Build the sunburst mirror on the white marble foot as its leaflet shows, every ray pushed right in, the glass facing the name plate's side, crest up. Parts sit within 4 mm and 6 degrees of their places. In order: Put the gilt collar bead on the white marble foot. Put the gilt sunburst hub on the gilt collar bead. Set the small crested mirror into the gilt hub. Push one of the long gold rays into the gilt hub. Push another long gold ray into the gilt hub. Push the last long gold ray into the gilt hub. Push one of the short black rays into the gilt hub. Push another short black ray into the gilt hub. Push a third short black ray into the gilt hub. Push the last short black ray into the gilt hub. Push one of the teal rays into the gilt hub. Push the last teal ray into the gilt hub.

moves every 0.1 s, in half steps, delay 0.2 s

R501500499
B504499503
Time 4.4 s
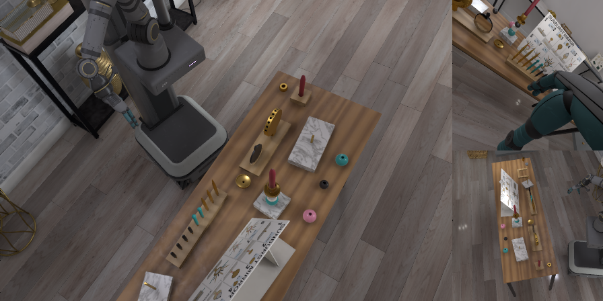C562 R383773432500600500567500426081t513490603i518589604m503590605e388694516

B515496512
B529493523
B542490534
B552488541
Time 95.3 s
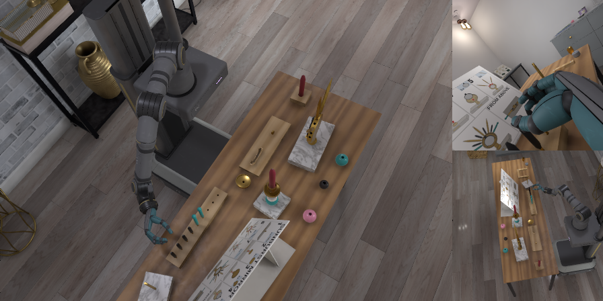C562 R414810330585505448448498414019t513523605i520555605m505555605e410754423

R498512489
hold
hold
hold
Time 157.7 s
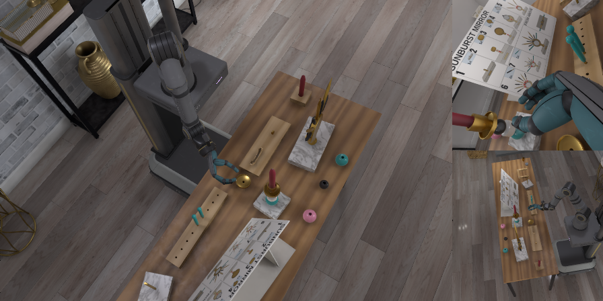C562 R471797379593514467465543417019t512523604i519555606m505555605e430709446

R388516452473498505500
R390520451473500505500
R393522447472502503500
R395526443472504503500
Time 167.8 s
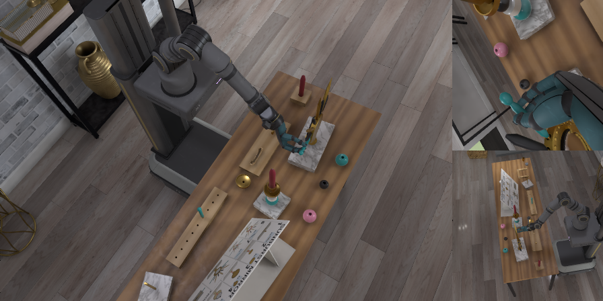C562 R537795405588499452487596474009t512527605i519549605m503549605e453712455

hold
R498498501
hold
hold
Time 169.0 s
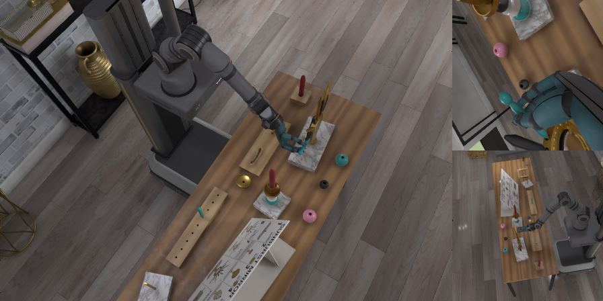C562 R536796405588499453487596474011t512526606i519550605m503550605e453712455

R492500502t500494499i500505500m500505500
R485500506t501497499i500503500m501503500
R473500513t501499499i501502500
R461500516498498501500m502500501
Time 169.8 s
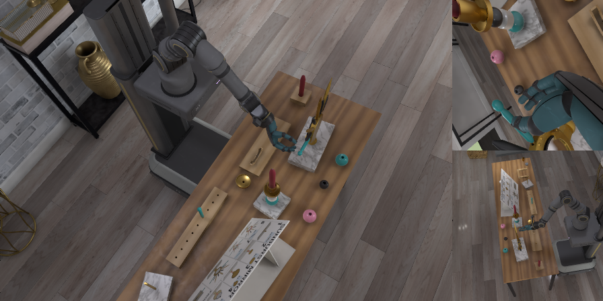C562 R524796408589501455484594469020t513523605i520555605m505555606e448707457

R390504430468488524500
R392508422466488522500
R392512422465490520500
R393516424463490520500
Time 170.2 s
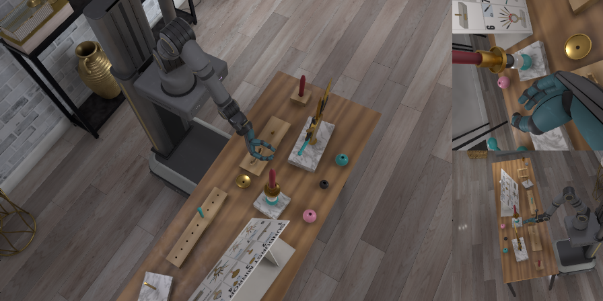C562 R504796397592506461473582450019t513523605i520555605m505555605e440705455

R391518429461492521500
R389522433460492519500
R386522439459494517500
R382522444458494515500
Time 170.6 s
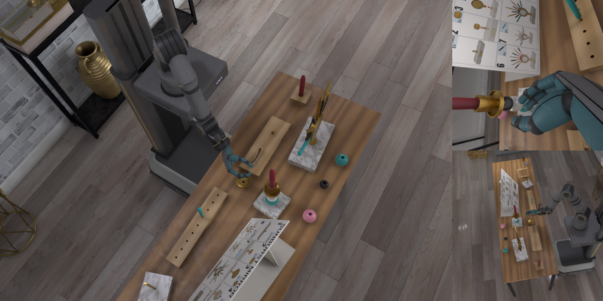C562 R484800384593509465467563430019t513523605i520555605m505555605e435709447

R379520452458496515500e474548448
R379518455459498513500e471552450
R379514455460500512500e466556450
R379510452459500510500
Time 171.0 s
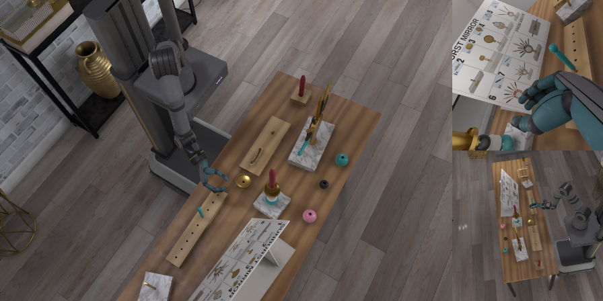C562 R461804375593509465465539415019t513523605i520555605m505555605e430717437

R382508449459502510500
R393510447461504509500
R425518451465506507500
R460524459471506506500
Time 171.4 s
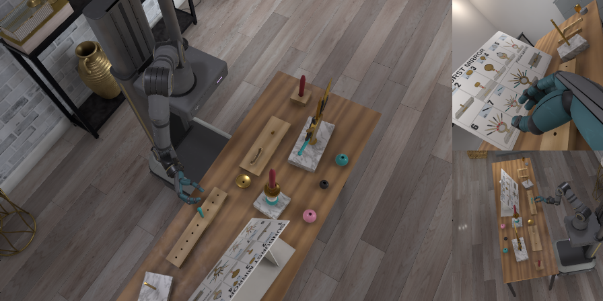C562 R440805365593506463463514408019t513523605i520555605m505555605e422729429

R485518474481504504500
hold
hold
hold
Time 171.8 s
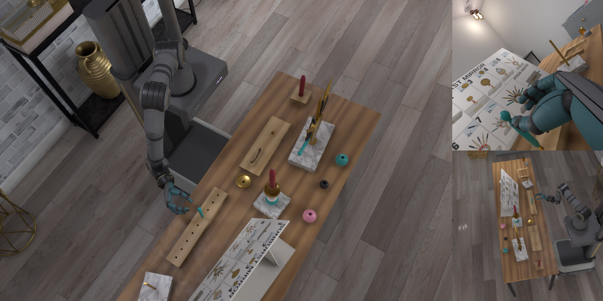C562 R434808360592503460460500408019t513523605i520555605m505555605e419737425

hold
hold
R502500499
R503500498
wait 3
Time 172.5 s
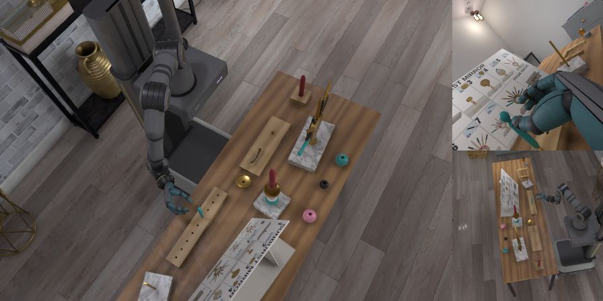C562 R434809360592503460460500408019t513523605i520555605m505555605e419737425

R519516493
R536532486
R545536483
R540524486
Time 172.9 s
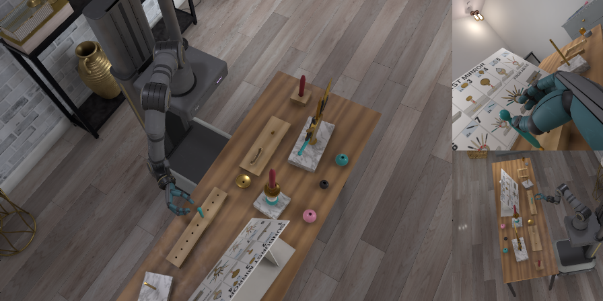C562 R437811358592503460460500408019t513523605i520555605m505555605e420740424

R531512489
R518504492
R509500495
hold
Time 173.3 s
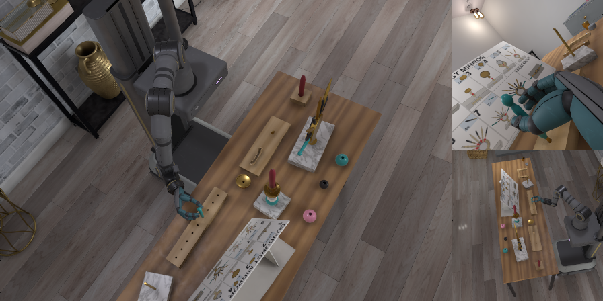C562 R443815356592503460460500408019t513523605i520555605m505555605e422743424

hold
hold
Rt500503500i499499500m499498500
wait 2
Rt500503500i499499500m499498500
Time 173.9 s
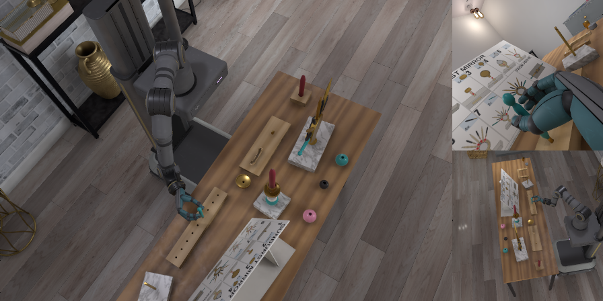C562 R443814356592503460460500408016t513525605i519554605m504554605e422743424

Rt500503500i499498500m499498500
Rt500503500
Rt500504500m500498500
Ri500498500m500497499
Rt500505499
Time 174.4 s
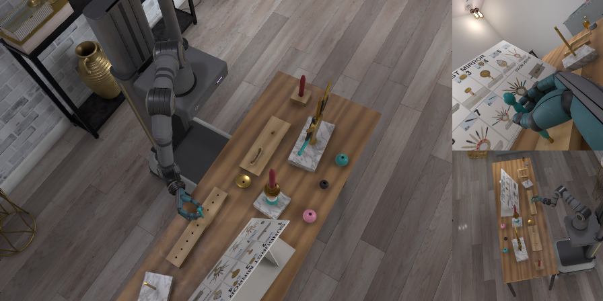C562 R443814356592503460460500408012t513528605i518553605m503552605e422743424

Rt500505499m500497499
Ri500498500
Rt499505499
hold
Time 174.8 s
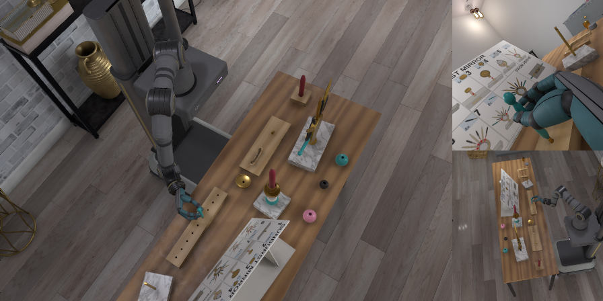C562 R443814356592503460460500408009t513530605i518552606m503551605e422743424

hold
R501496502499500498500
R499492503
R499482503498500497500
R498474501496500498500
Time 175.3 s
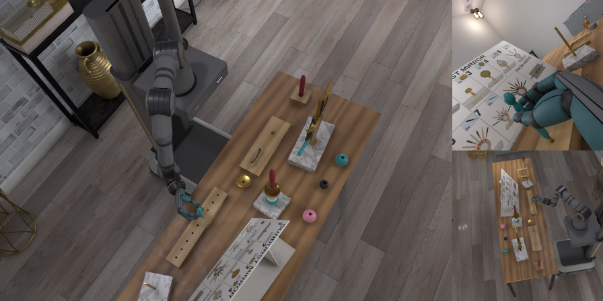C562 R443814356592502460460500408009t512530605i518552606m503551605e422743424

R500462500
R500460500
R500470500
hold
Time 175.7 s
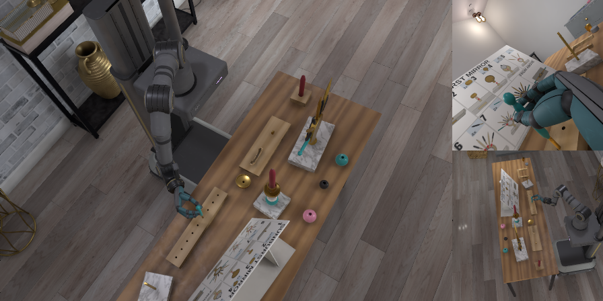C562 R443808356592501460460499408009t512530605i518552606m503551605e422738425

R502496499
hold
hold
R529480513495490507500
R557462529490480518500
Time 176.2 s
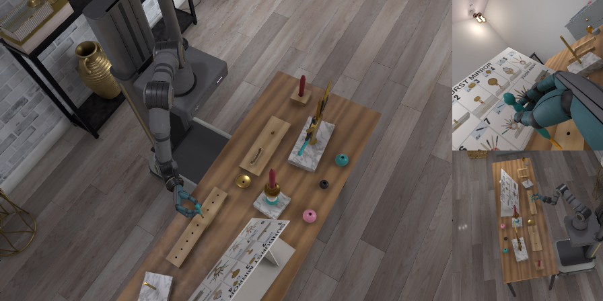C562 R443806356592501460460499408009t512530605i518552606m503551605e422736426

R588456548485474522500
R602466559485474522500e550458526
R608476566484474521500
R609482571484476521500
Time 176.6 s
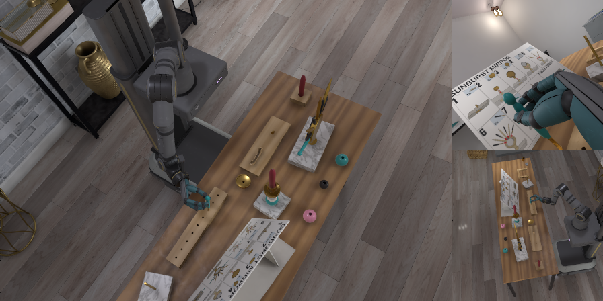C562 R457800364596510472474488404009t512530605i518552606m503551605e428729429

R606484575483476519500
R605488580483476519500
R600490583484476521500
R597490587483476522500
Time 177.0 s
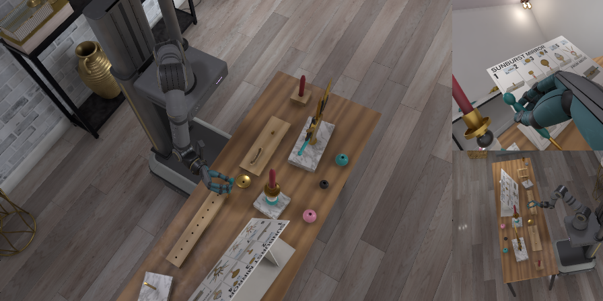C562 R477797378597520485491476403009t512530605i518552606m503551605e437723435

R595490591483476522500
R591490595480476521500
R586490600480478521500
R583490602480478521500
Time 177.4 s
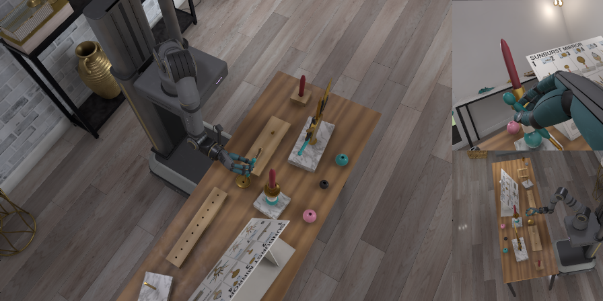C562 R495796395594533497509465407009t512530605i518552606m503551605e444718442

R581488603480478521500e531468556
R578488605480478521500e528468560
R576486606480480521500
R576486606480482521500
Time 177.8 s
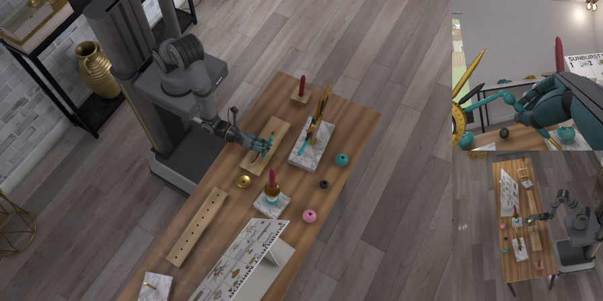C562 R510794415589545504527455415009t512530605i518552606m503551605e449712452

R578486605480484521500
R582486605482484520500
R586484603483486519500
R588484599483486519500
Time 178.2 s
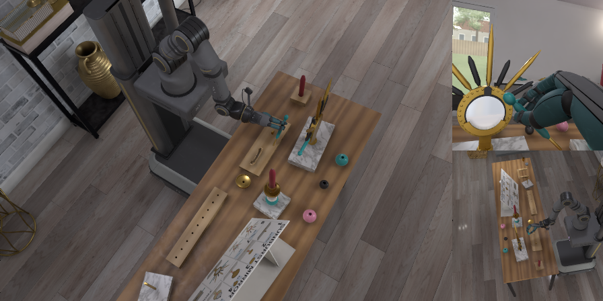C562 R524792434581558506542449425009t512530605i518552606m503551605e452707463

R591484595482488517500
R595486591484488516500
R601486585484490516500
R605488580484490516500
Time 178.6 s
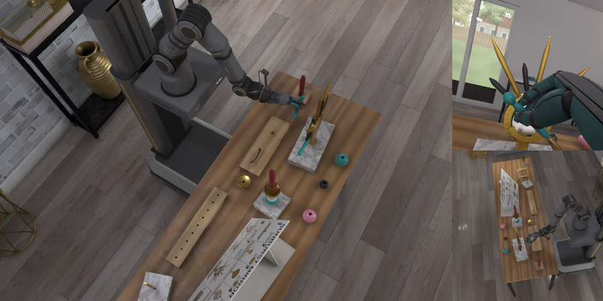C562 R541790452574567506554447434009t512530605i518552606m503551605e455705472

R608490569484490516500
R606494551484490516500
R586502519486492515500
R557506490488494514500
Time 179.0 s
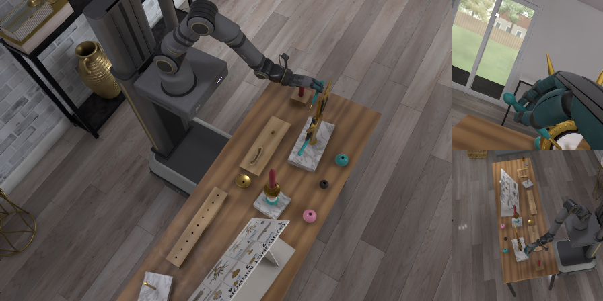C562 R560789466566575503563447443009t512530605i518552606m503551605e462709477

R527506479
R510502485
hold
hold
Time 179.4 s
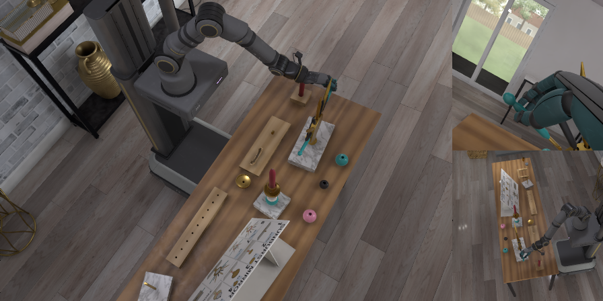C562 R568790465560580501568449448009t512530605i518552606m503551605e465712478

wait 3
R498500497
hold
hold
R499498498
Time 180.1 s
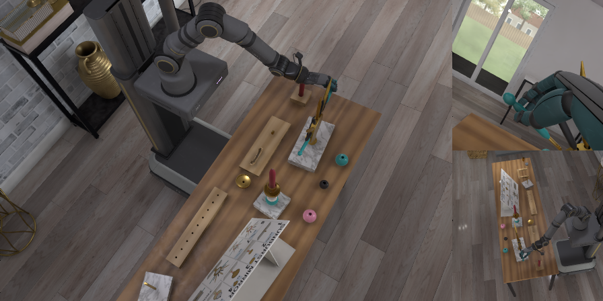C562 R568790464561580500568448448009t512530605i518552606m503551605e465712478

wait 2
R496502493499500503500
R493506488
R492506486499500503500
R493504488
R493502488
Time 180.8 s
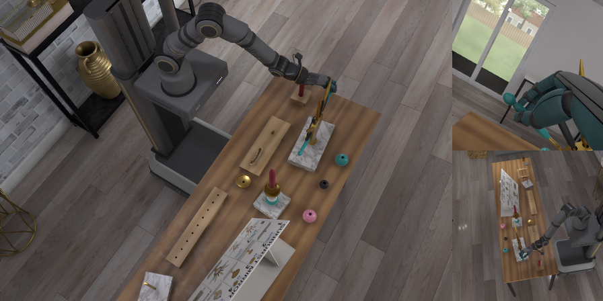C562 R567791463560580500569449448009t512530605i518552606m503551605e465712477

R492504486
R490506483498500501500
R491508480
R490510478497500502500
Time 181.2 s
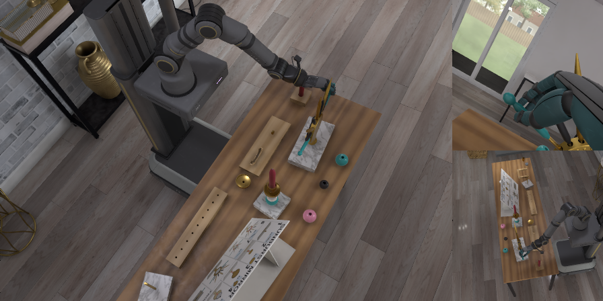C562 R566792461559581500569449448009t512530605i518552606m503551605e465712476

R490510478497500502500
R489508481497500502500
R493504483
R496502489
